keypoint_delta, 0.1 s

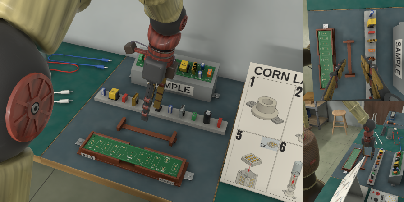R 8 578 687, -13 99 5, 35 0 94, 53. Camera 1520, 1 63 78, 100 -2 0

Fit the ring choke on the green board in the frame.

R505500547529502512515502474
